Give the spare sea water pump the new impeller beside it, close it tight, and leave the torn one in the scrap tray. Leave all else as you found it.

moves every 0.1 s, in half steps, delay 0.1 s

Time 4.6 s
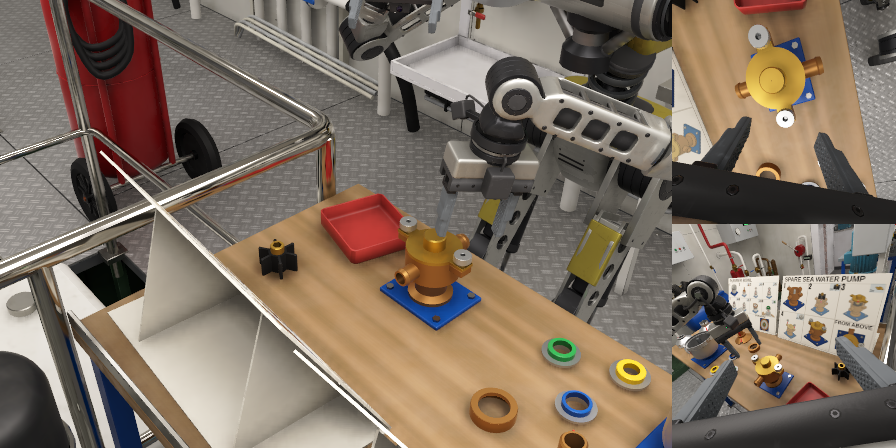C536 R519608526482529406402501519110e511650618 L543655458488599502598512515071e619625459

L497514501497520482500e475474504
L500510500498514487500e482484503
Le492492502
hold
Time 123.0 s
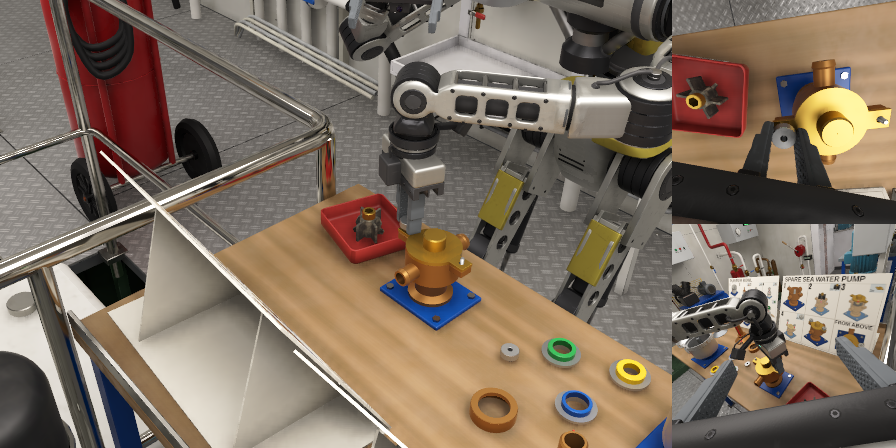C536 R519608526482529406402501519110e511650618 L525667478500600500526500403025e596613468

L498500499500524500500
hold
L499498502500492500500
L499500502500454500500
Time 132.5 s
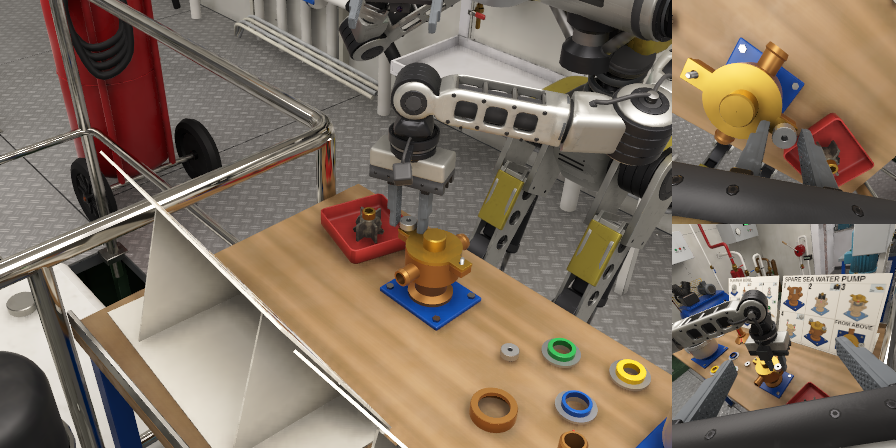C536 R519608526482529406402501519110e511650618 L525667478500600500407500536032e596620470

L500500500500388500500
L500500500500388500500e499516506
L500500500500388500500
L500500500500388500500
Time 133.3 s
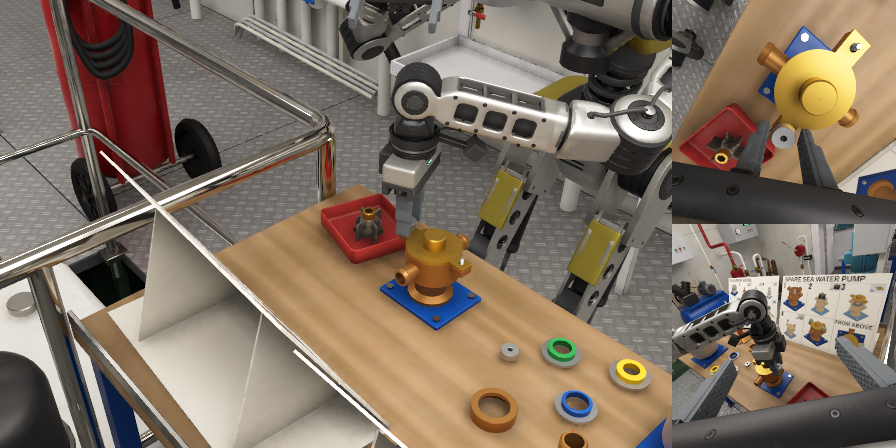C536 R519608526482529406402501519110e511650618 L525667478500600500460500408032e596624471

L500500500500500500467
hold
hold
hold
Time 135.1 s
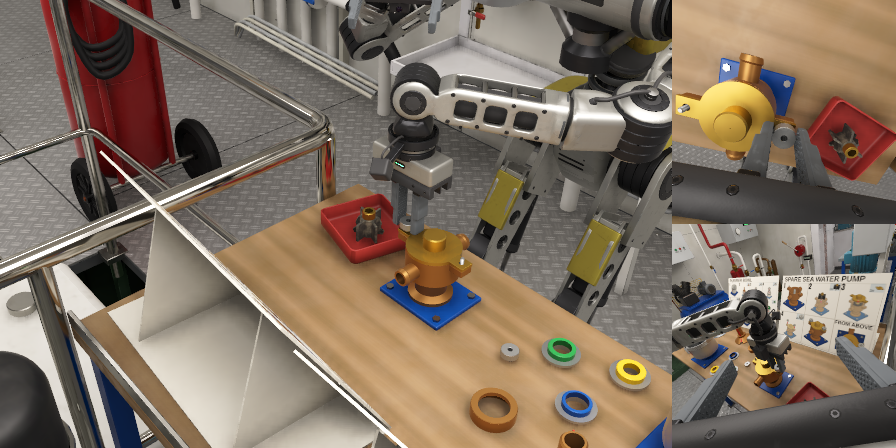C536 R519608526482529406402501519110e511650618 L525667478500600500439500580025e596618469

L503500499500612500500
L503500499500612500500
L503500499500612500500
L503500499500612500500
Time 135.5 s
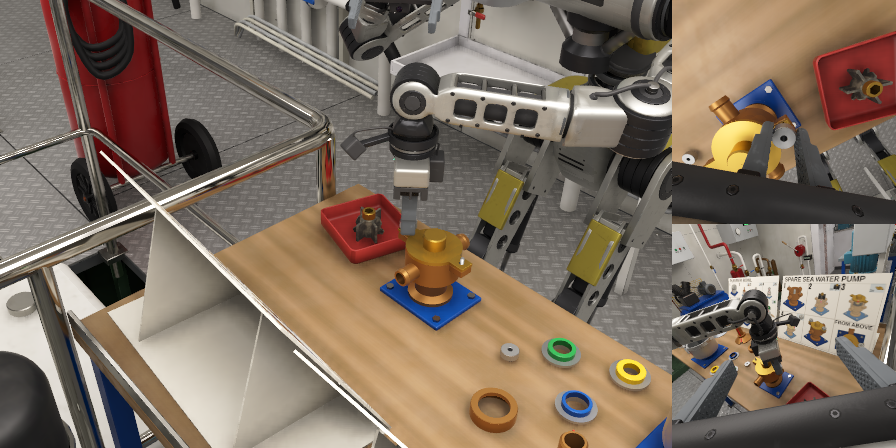C536 R519608526482529406402501519110e511650618 L525667478500600500518500598025e596617469

L501500498500612500500
L501500498500612500500
L501500498500612500500
L501500498500612500500
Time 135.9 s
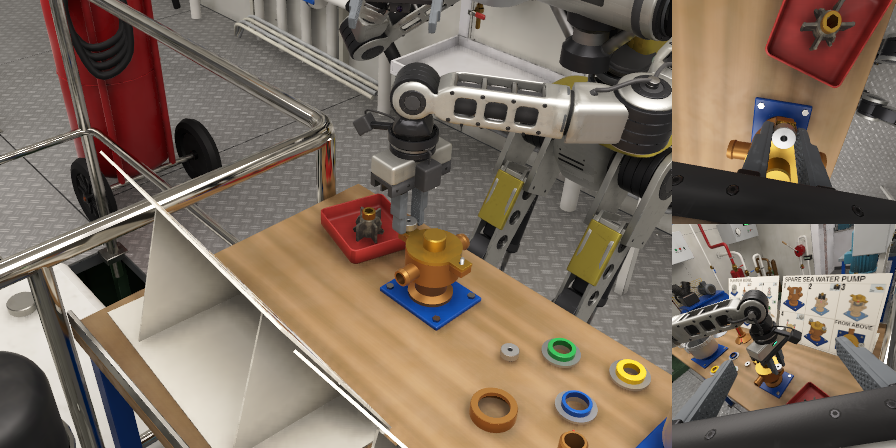C536 R519608526482529406402501519110e511650618 L525667478500600500585500553025e596615469

L501500498500612500500
L501500498500612500500
L501500498500612500500
L501500498500612500500
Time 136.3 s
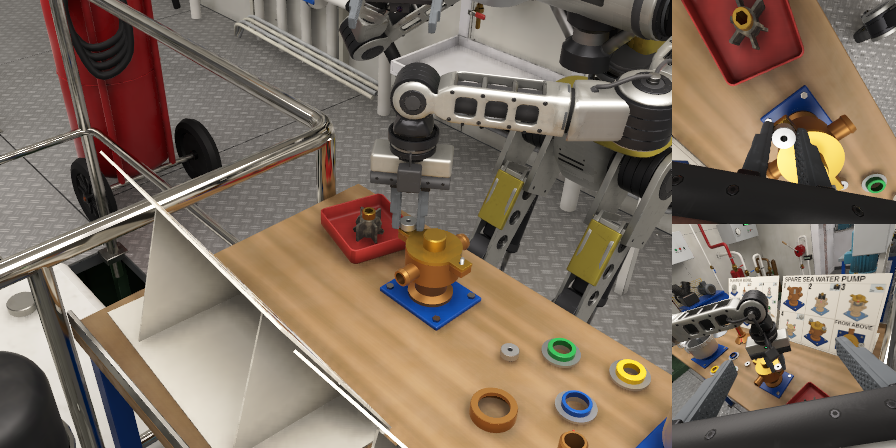C536 R519608526482529406402501519110e511650618 L525667478500600500596500473025e596614468

L501500498500612500500
L501500498500612500500
L501500498500612500500
L501500498500604500510
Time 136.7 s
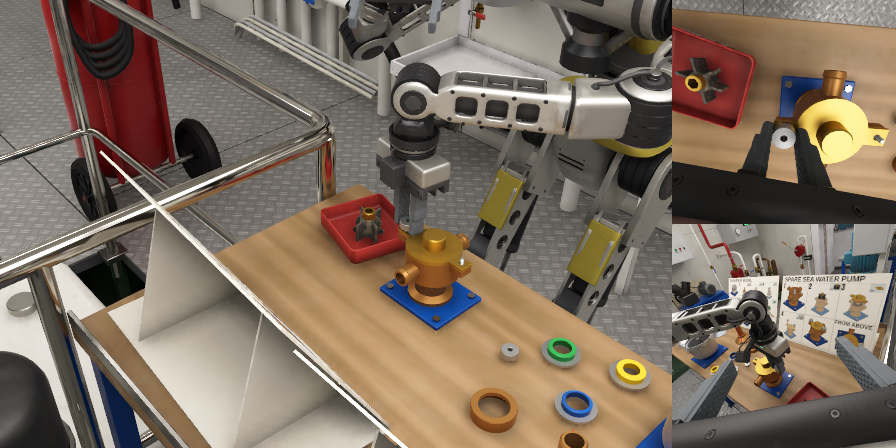C536 R519608526482529406402501519110e511650618 L525667478500600500545500411025e596613468

L501500498500566500508
L500500500500526500500
hold
L499500502500492500500
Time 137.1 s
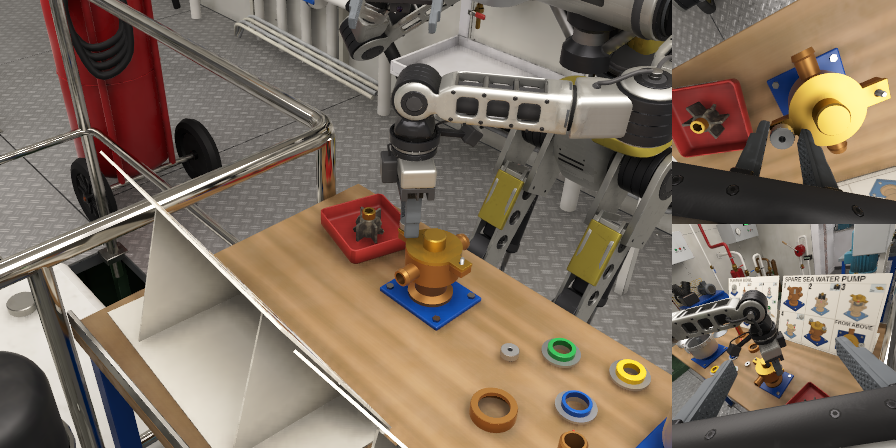C536 R519608526482529406402501519110e511650618 L525667478500600500506500400033e596612468

L499500502500452500500
L500500500500412500500
L500500500500392500500e499512502
L498500499500388500500
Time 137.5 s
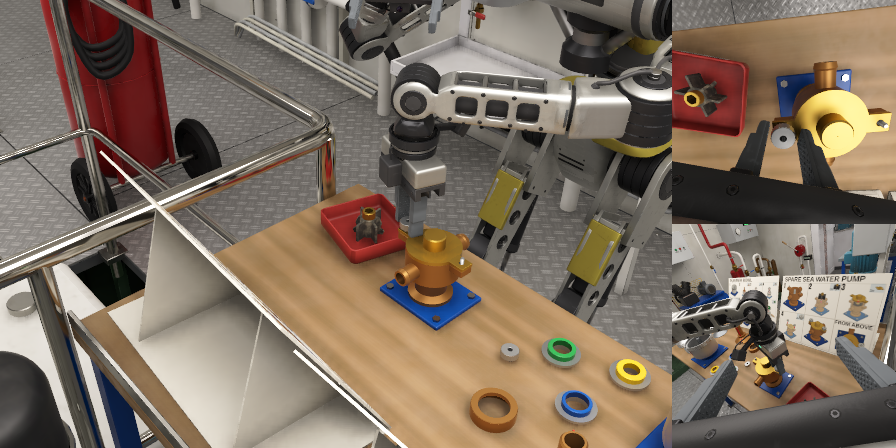C536 R519608526482529406402501519110e511650618 L525667478500600500557500418033e596613468

L500502500500388500500
L500500500500388500500
L500500500500388500500
L500500500500388500500
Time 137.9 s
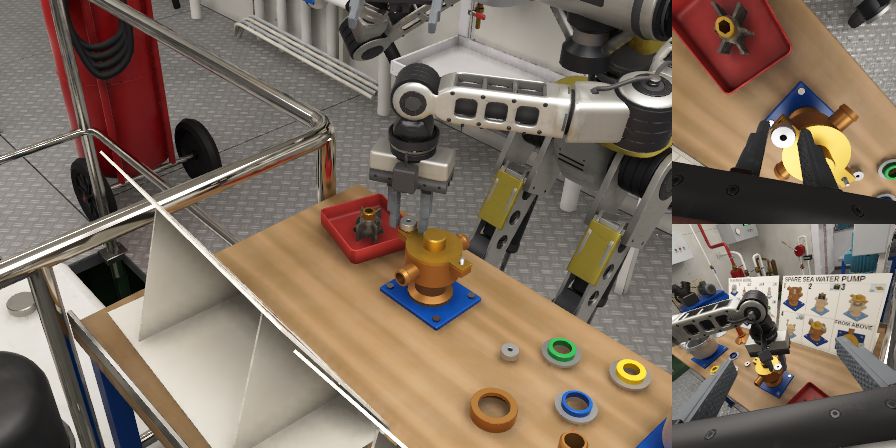C536 R519608526482529406402501519110e511650618 L525667478500600500599500486033e596615469

L500500500499388502500
L500500500499388502500
L500500500500388500500
L500500500500388500500
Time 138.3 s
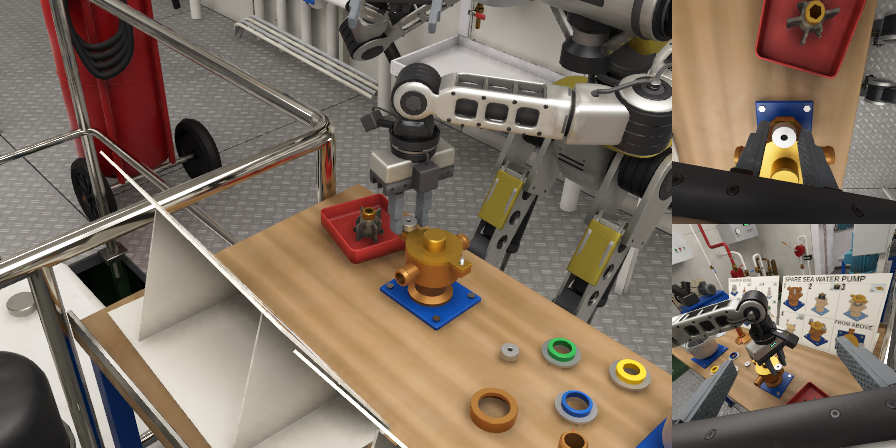C536 R519608526482529406402501519110e511650618 L525667478500600500577500564033e596616469

L500500500500388500500
L500500500500388500500
L500500500500388500500
L500500500500388500500
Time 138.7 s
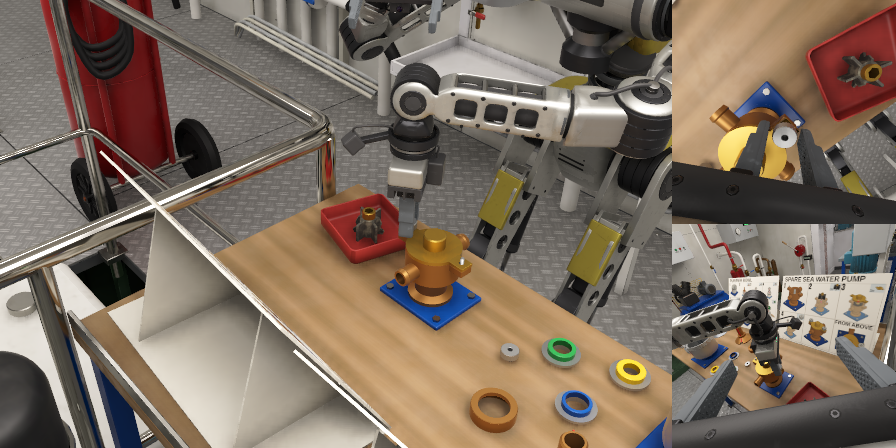C536 R519608526482529406402501519110e511650618 L525667478500600500515500599033e596617469

L500500500500388500500
L500500500500388500500
L500500500500388500500
L500500500500388500500e502518504
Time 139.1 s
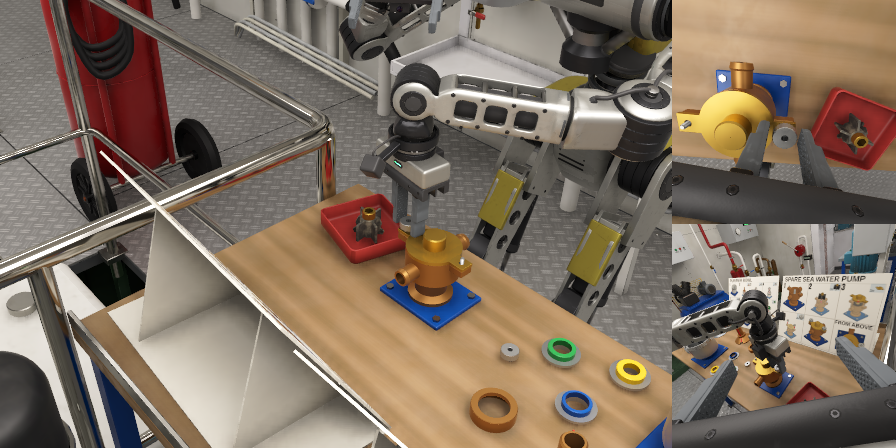C536 R519608526482529406402501519110e511650618 L525667478500600500429500570033e596618469

L500500500500388500500
L500502500500388500500
L500500500500388500500
L500500500500388500500
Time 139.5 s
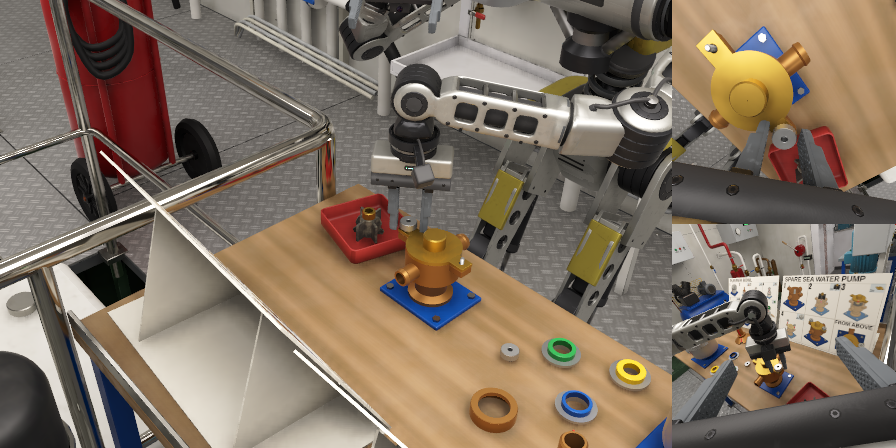C536 R519608526482529406402501519110e511650618 L525667478500600500400500495033e596621470

L499500502500388500500
L501500503500388500500
L500500500500388500500
L500500500500394500500
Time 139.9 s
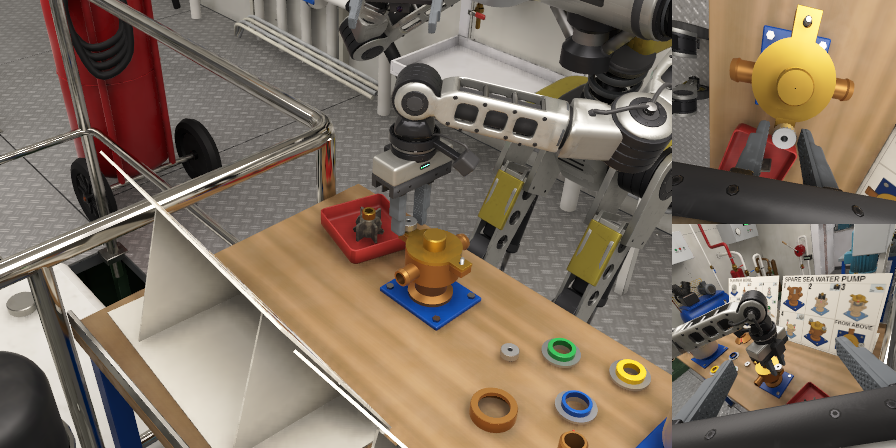C536 R519608526482529406402501519110e511650618 L525667478499600500429500430033e596623471

L500500500501434498500
L500500500501476498500
hold
L500500500500500500467
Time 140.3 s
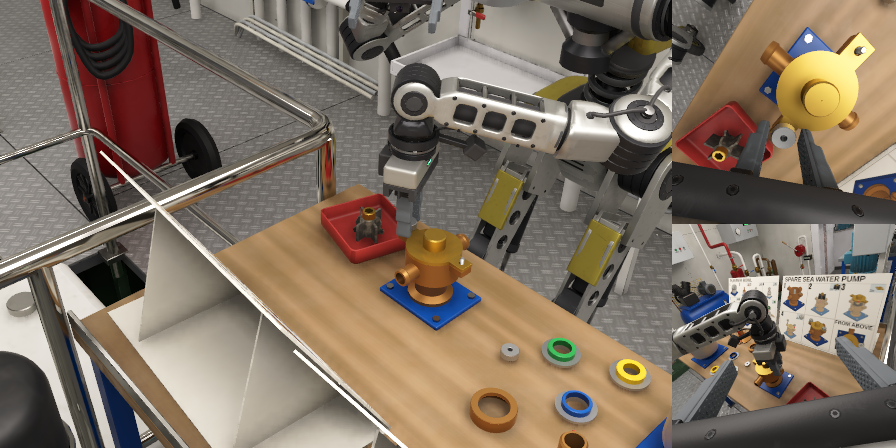C536 R519608526482529406402501519110e511650618 L525667478500600500462500407033e595624471

hold
hold
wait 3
L500500500499544502500
L500500500499586502500
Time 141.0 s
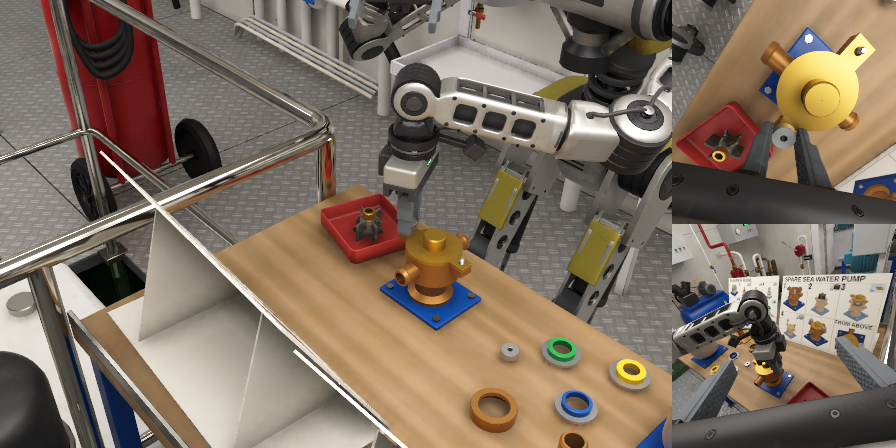C536 R519608526482529406402501519110e511650618 L525667478500600500462501407025e595624471

L500500500500604500500
L500500500500604500500
L500500500500604500500
L500500500500604500500
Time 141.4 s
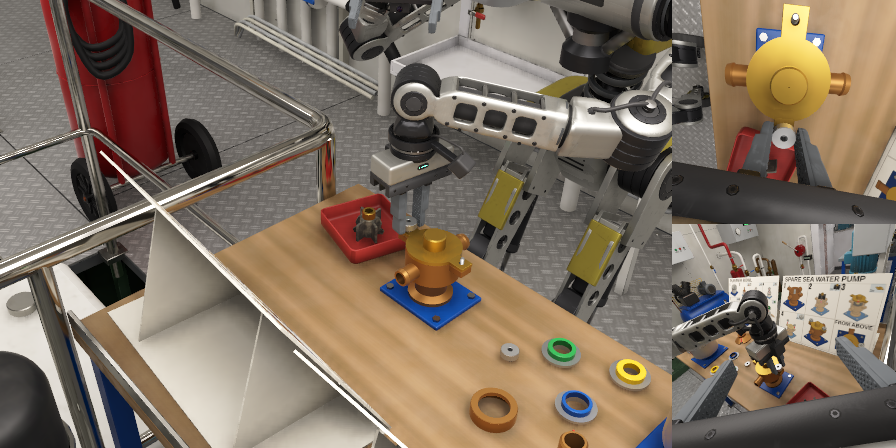C536 R519608526482529406402501519110e511650618 L525667478500600500412500453025e596622470

L500500500500606500500
L500500500500606500500
L500500500500604500500
L501500498500604500500
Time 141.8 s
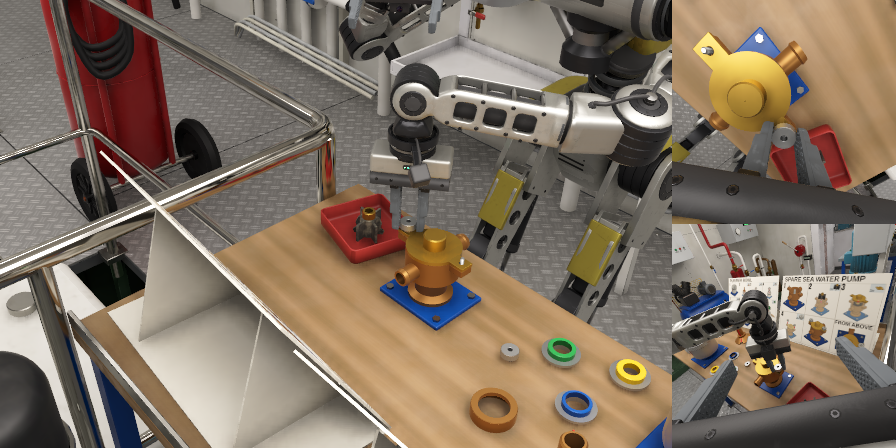C536 R519608526482529406402501519110e511650618 L525667478500600500404500529025e596620470

L501502498500606500500
L501502498500606500500
L501502498500604500500
L501502498500604500500
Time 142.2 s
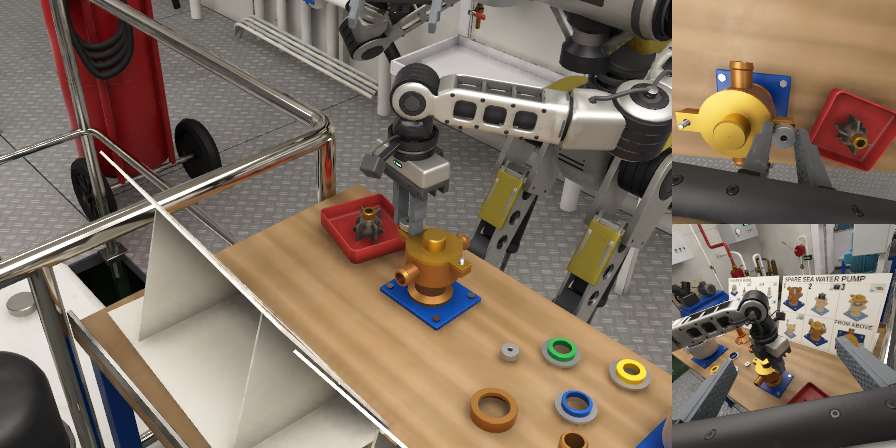C536 R519608526482529406402501519110e511650618 L525667478500600500452500588025e596618469

L501502498500604500500
L501502498500604500500
L501502498500606500500
L501502498500606500500
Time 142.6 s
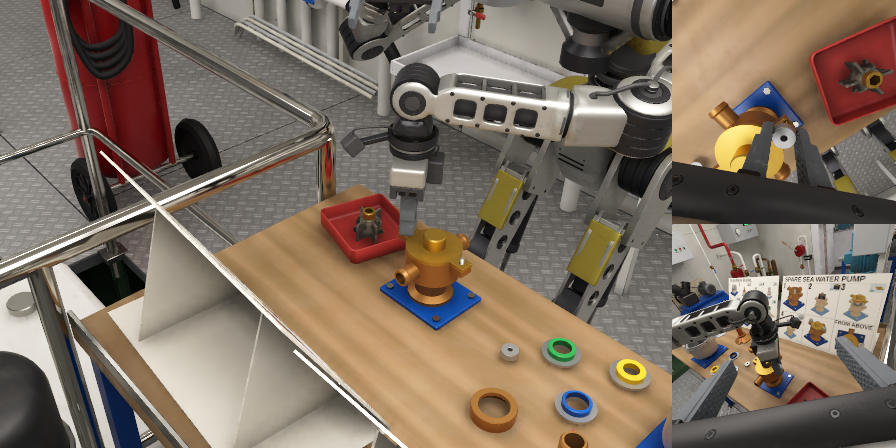C536 R519608526482529406402501519110e511650618 L525667478500600500527500596025e596616469

L501502498500606500500
L501502498500606500500
L500502500500606500500
L500502500500600500500
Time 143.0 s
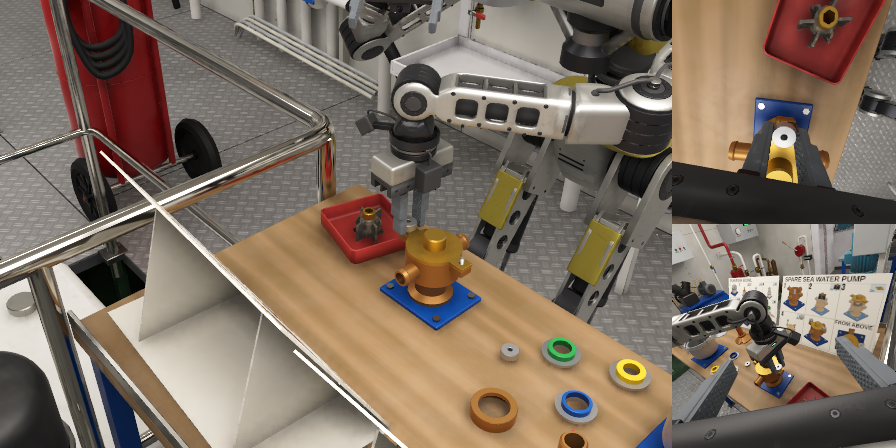C536 R519608526482529406402501519110e511650618 L525667478500600500587500550024e596615468

L499502502500566500500
hold
hold
L502500501500502500500
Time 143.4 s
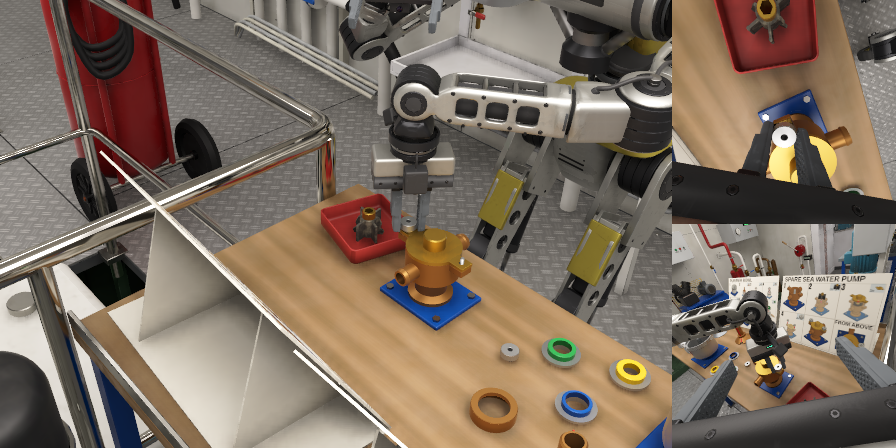C536 R519608526482529406402501519110e511650618 L525667478500600500600500505025e596614468

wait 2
L502500501500502500514
hold
L500500500500500500500
hold
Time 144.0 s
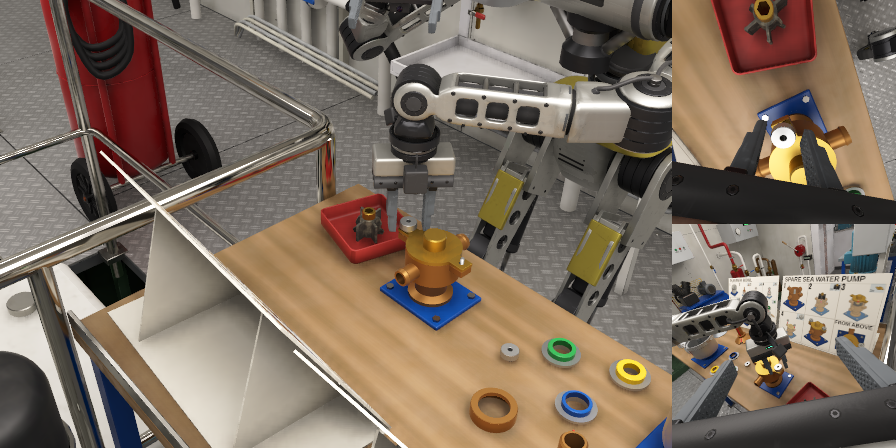C536 R519608526482529406402501519110e511650618 L525667478500600500600500504038e596614468

L500498500
L500484500500498500500
L503468495500492500500
L518462478500480500500
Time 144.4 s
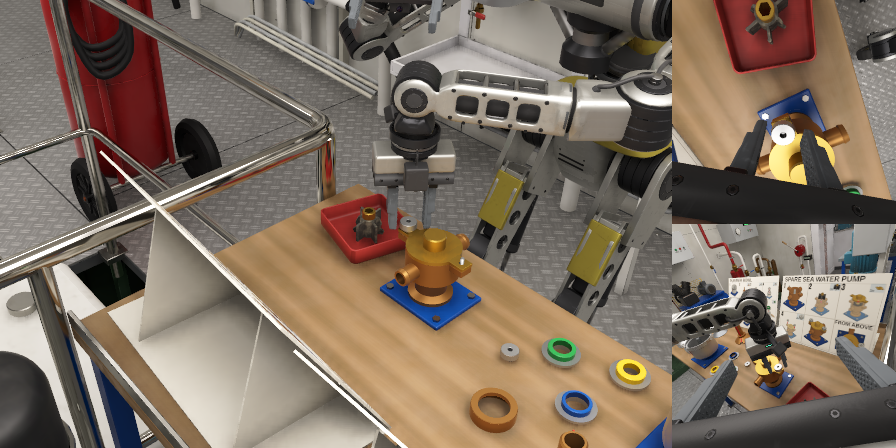C536 R519608526482529406402501519110e511650618 L525664478500600500600500507038e597613468

L532464461500470500500
L532476461500464500500
L525490468500464500500
L522496471500462500500
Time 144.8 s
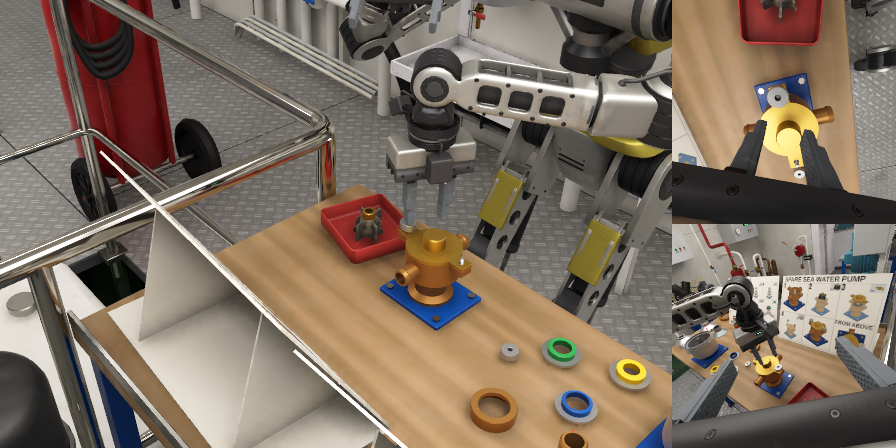C536 R519608526482529406402501519110e511650618 L531659471500600500596500528038e602611464

L524496470500462500500
L528496468501462498500
L528498463501464498500
L530498460500464500500
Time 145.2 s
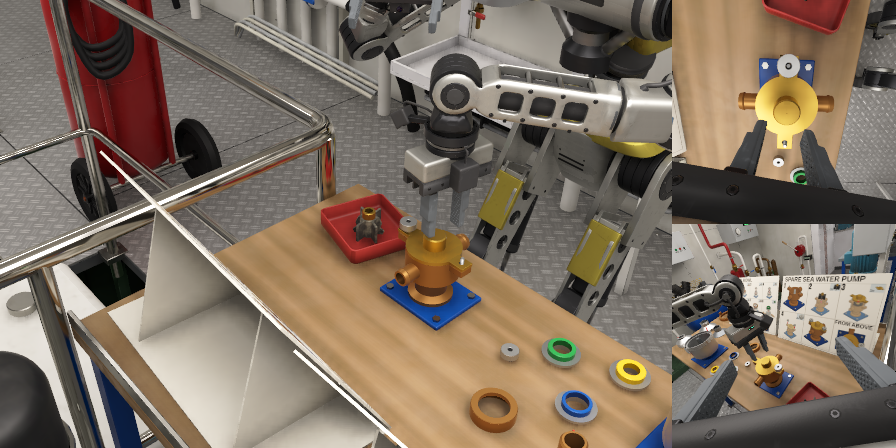C536 R519608526482529406402501519110e511650618 L536658464500600500584500553038e607611461

L534500457500462500500
L536500458500462500500
L534504457500464500500
L533506459500464500500
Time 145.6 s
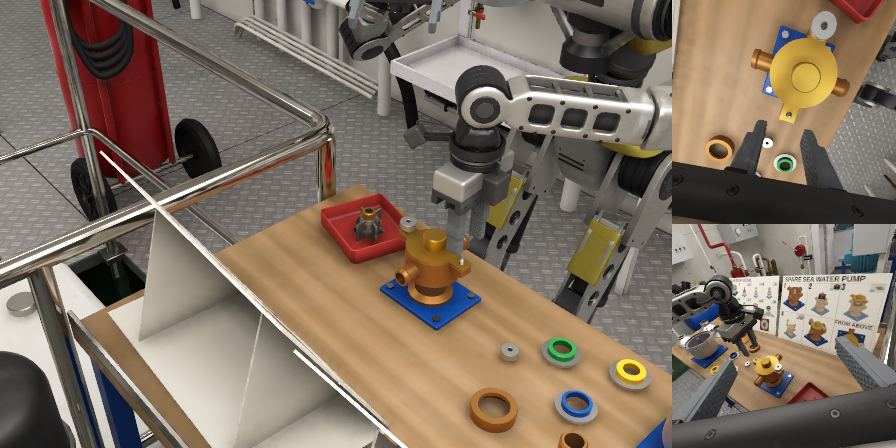C536 R519608526482529406402501519110e511650618 L544658454500600500564500577038e616611457

L531508462500462500500
L527512465500462500500
L526516467500464500503
L525518468500464500500
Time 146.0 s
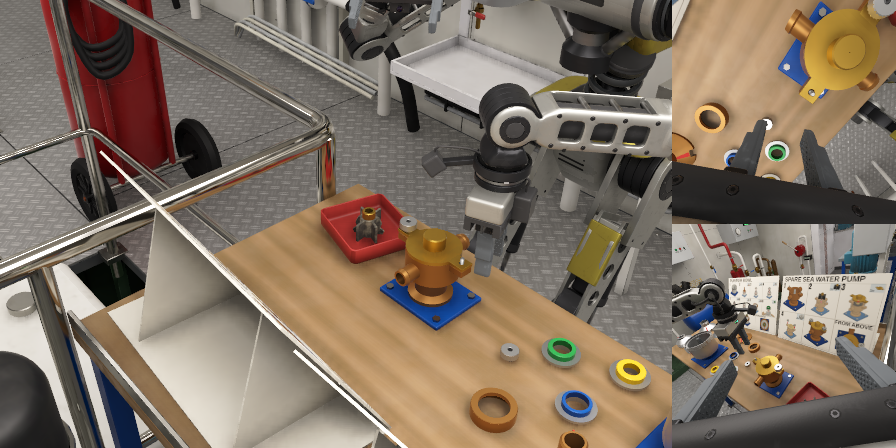C536 R519608526482529406402501519110e511650618 L550660447500600500543500590038e620612456

L523522472500462500500
L520526474498462499500
L518528478498464499500
L516532481500464500500
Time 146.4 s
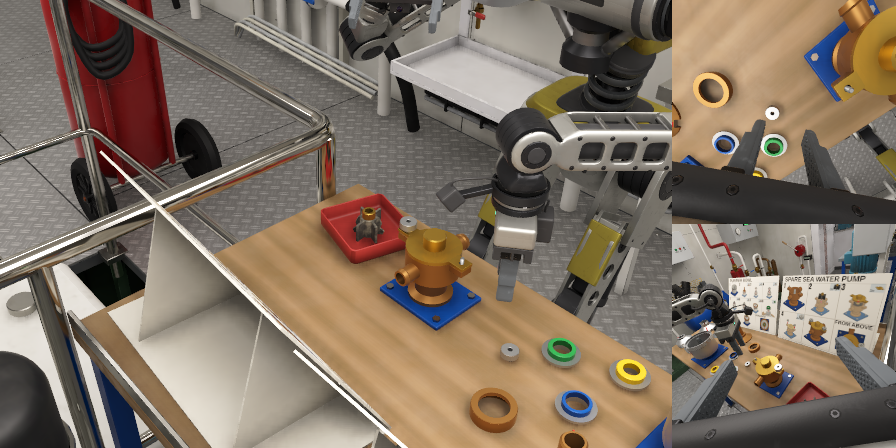C536 R519608526482529406402501519110e511650618 L554665441500600500516500599041e625614455

L514536483500462500500
L511540485500462500500
L509544489500464500500
L507548492500464500500
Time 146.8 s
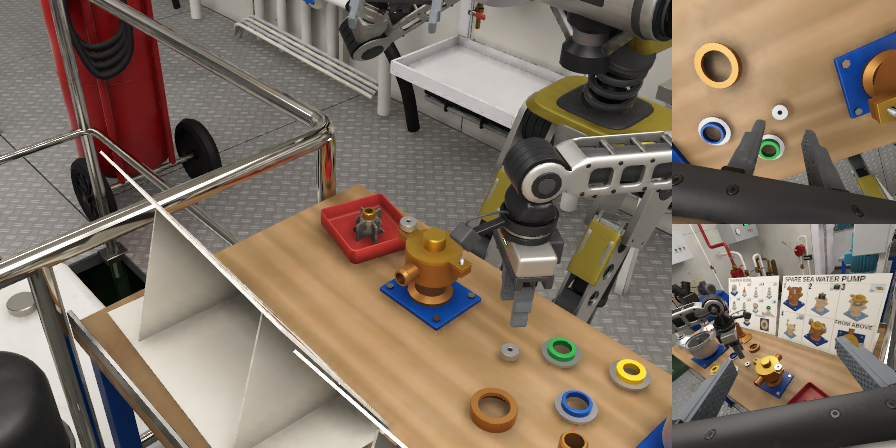C536 R519608526482529406402501519110e511650618 L557675437500600500485500599041e627618455

L506548494500466500500
L502538497500472500500
L501526498500482500500
L500514500499492502500
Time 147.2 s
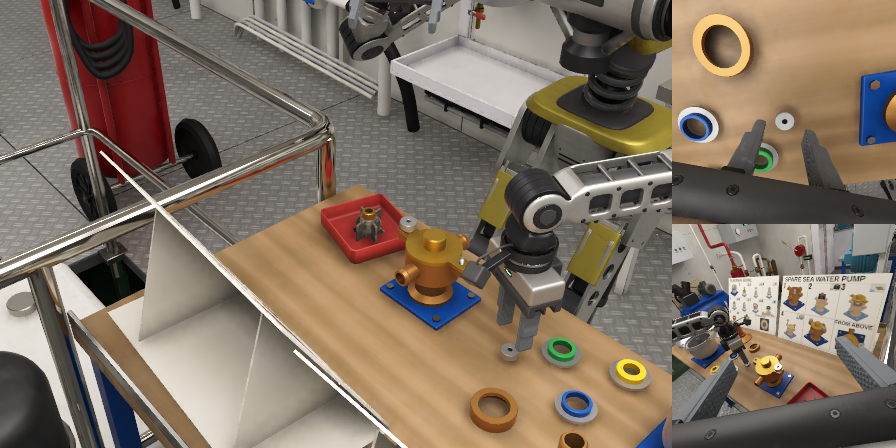C536 R519608526482529406402501519110e511650618 L558682436500600500466500594041e627621455

hold
L500500500500500500500
hold
hold
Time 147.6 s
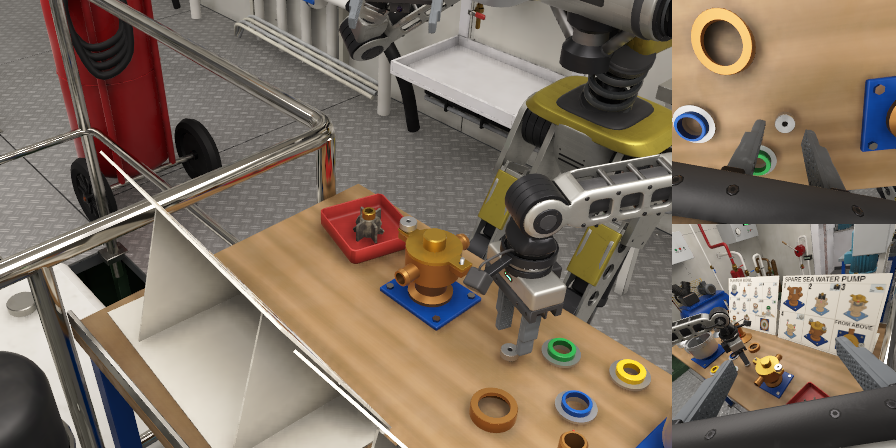C536 R519608526482529406402501519110e511650618 L558684436500600500464500593041e627622455

L499514502500500500497
L497530501
L498536499
L500532500
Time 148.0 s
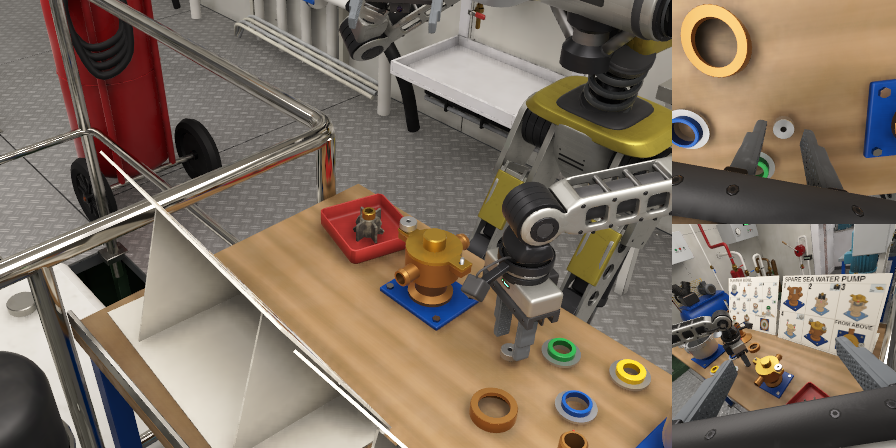C536 R519608526482529406402501519110e511650618 L558688436500600500464500593038e626624456

L500520500
L500510500
hold
hold
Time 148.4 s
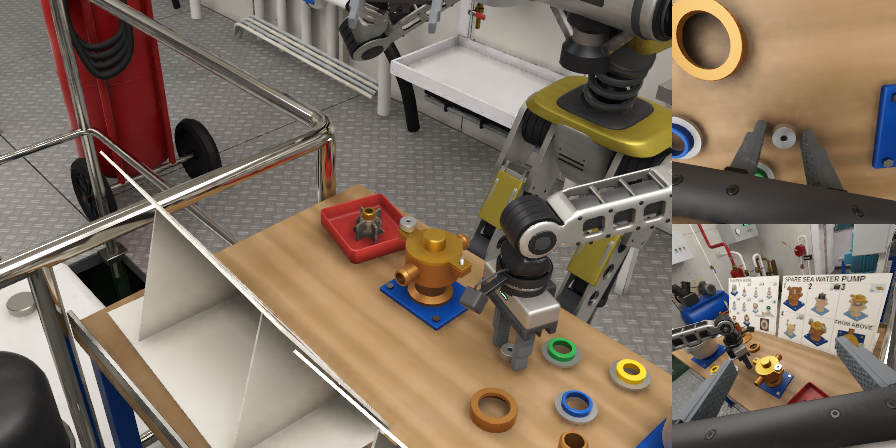C536 R519608526482529406402501519110e511650618 L558691436500600500464500593038e626625456

L500500500500500500461
hold
hold
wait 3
L500480500500494500500
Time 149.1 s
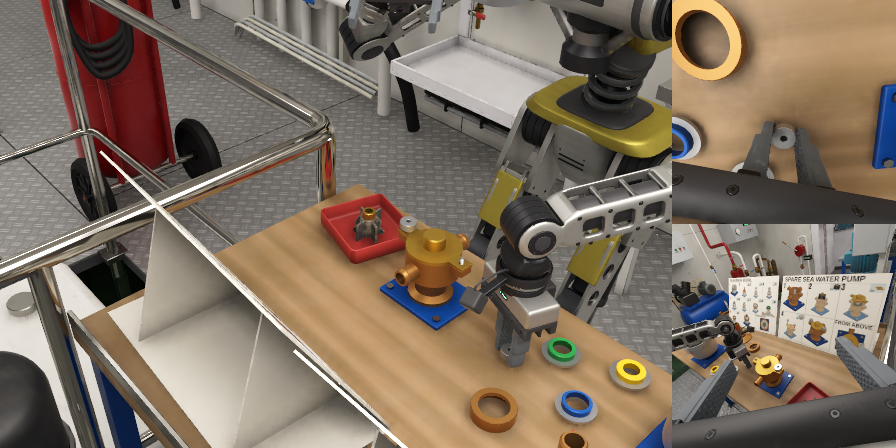C536 R519608526482529406402501519110e511650618 L558691436500600500464500593024e626625456

L500460500500488500500
L499442502500478500500
L498432503500468500500
L496432507500462500500
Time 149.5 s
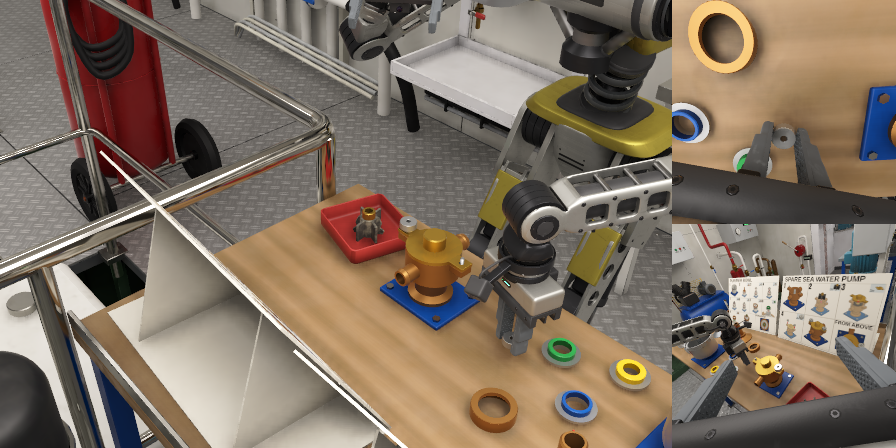C536 R519608526482529406402501519110e511650618 L558684437500600500456500590024e627622456

L493436508500460500500
L491444511500460500500
L487446518500462500500
L478446529500462500500
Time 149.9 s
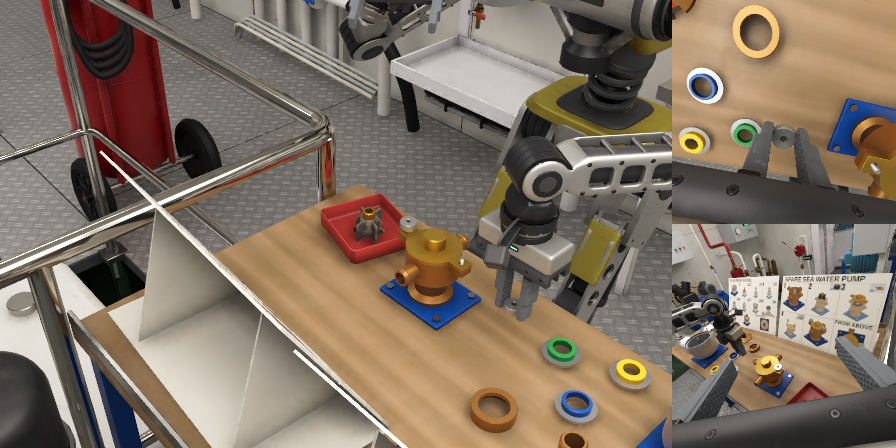C536 R519608526482529406402501519110e511650618 L556670438500600500431500573024e627618455

L469450542501462498500
L460468553501462498500
L457486558500462500500
L462498554500462500500
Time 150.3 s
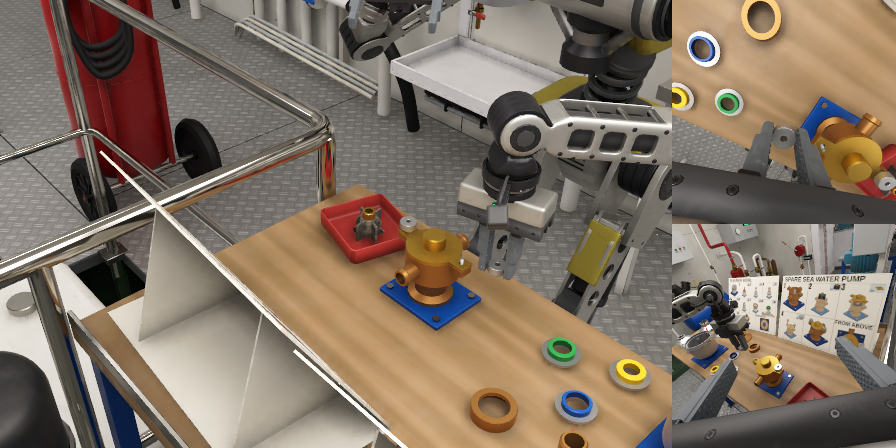C536 R519608526482529406402501519110e511650618 L550661447500600500414500551024e621614456

L467504545500466500500
L475514532500478500500
L483520520500488500500
L491514511
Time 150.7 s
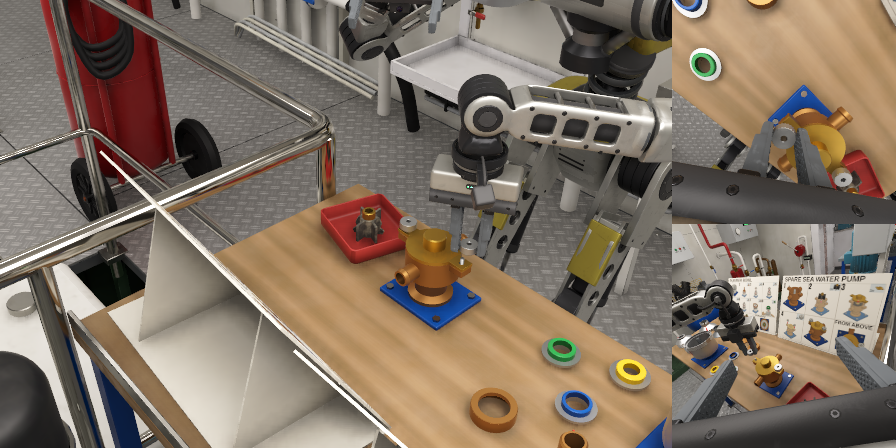C536 R519608526482529406402501519110e511650618 L543661457500600500404500529024e614615458

L498506503
hold
hold
L502506501
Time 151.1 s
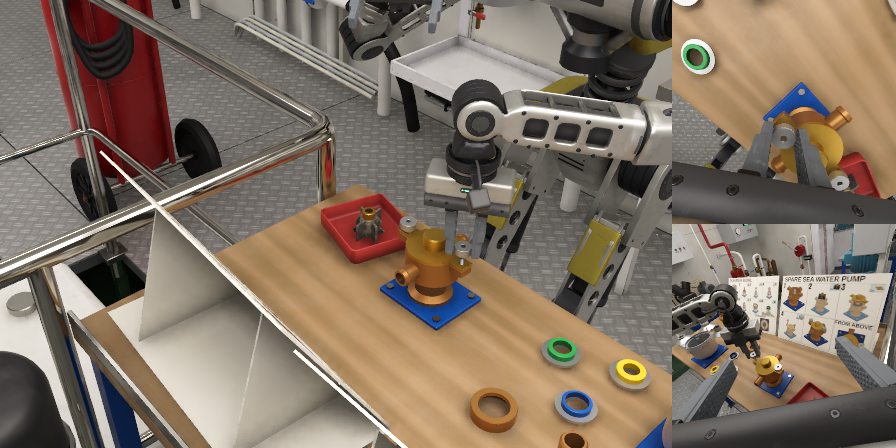C536 R519608526482529406402501519110e511650618 L542663458500600500404500527024e613616459

L502512501
L500516500
L500514500
L500508500
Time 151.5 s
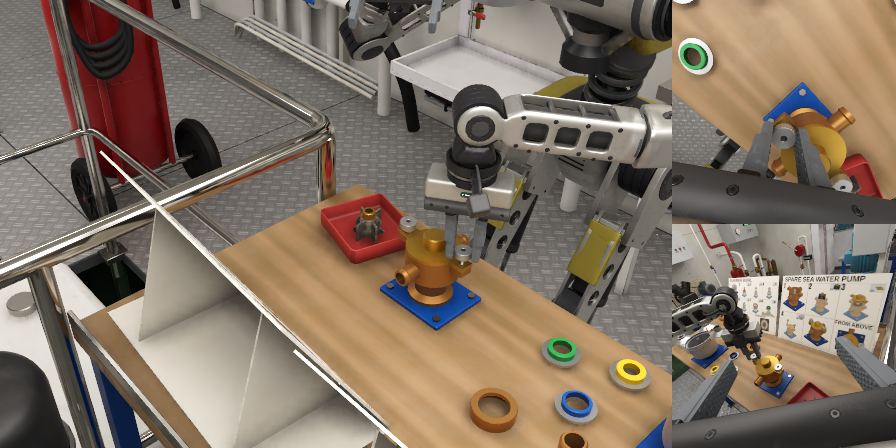C536 R519608526482529406402501519110e511650618 L542666458500600500404500527024e614617459

hold
hold
L500504500500542500500
L500504500500586500500
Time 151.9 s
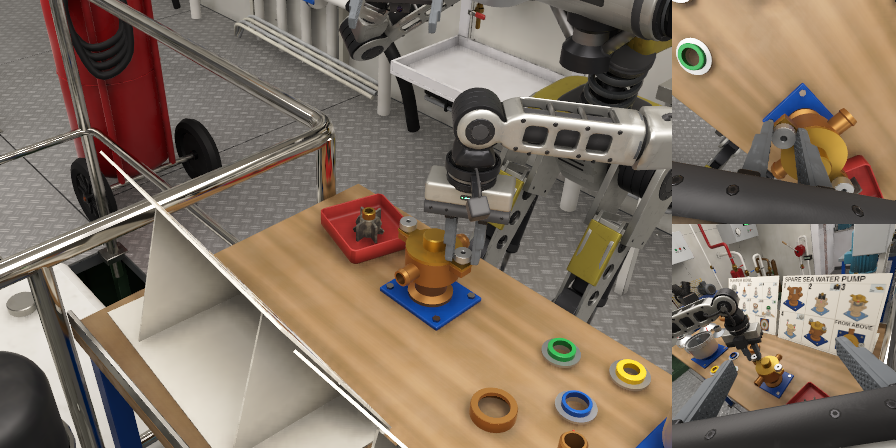C536 R519608526482529406402501519110e511650618 L542666458500600500405500530024e614618459

L500504500500604500500
L500504500500606500500
L500504500500606500500
L501504498500606500500
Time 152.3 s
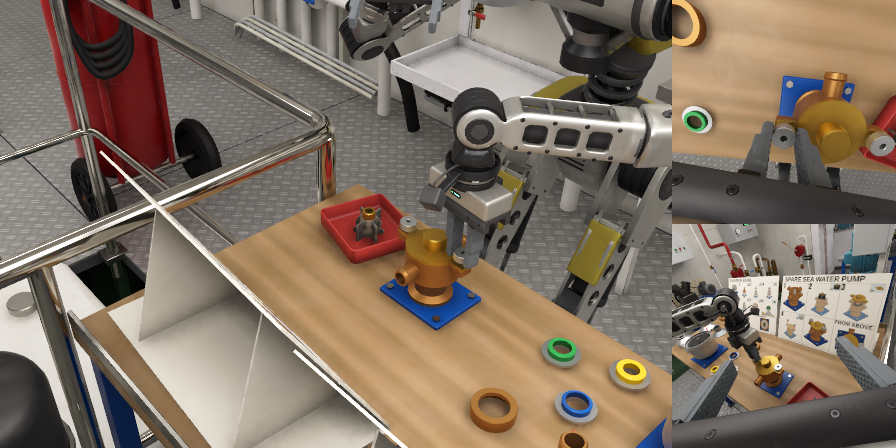C536 R519608526482529406402501519110e511650618 L542666458500600500460500592024e614616458

L501504498500606500500
L501504498500606500500
L501504498500606500500
L501504498500604500500
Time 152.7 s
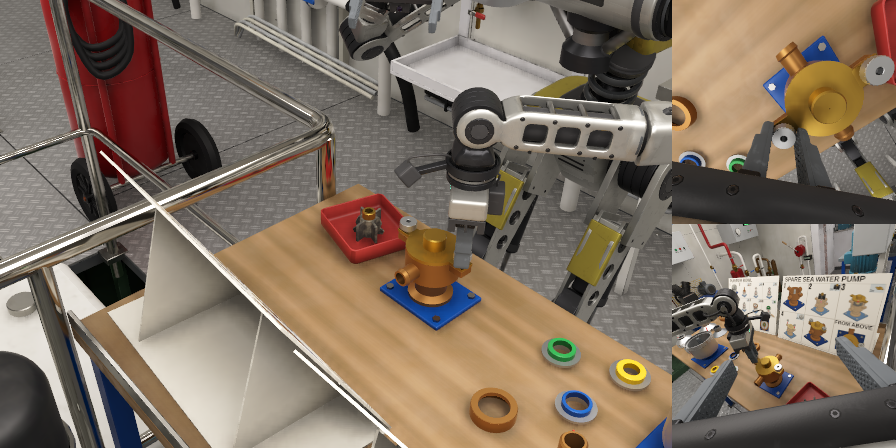C536 R519608526482529406402501519110e511650618 L542666458500600500527500596024e614616458

L501504498500604500500
L501504498500606500500
L501504498500606500500
L501504498500606500500
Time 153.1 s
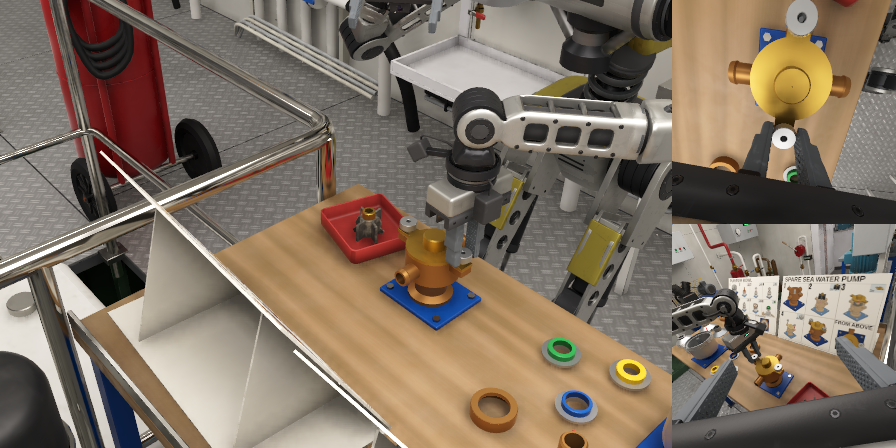C536 R519608526482529406402501519110e511650618 L542666458500600500586500551024e614615458

L501504498500606500500
L499504497500606500500
L499504497500606500500
L499504497500606500500
